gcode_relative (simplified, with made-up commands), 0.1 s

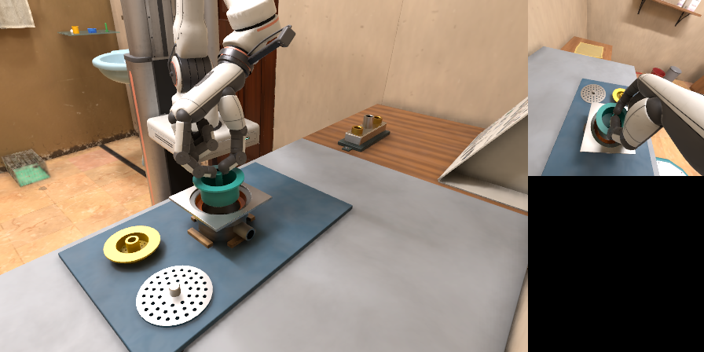R 584 -262 120, 33 -6 -94, -18 -98 0, 0, tips 25 52 155, 26 78 157, 9 64 89, -14 62 79, -32 60 72. Camera 998 -524 396, -65 58 -49, 66 75 2

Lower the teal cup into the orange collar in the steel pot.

G91 G1 X1.0 Y0.8 Z-5.3 A0.0 B0.0 C0.0 S0.4
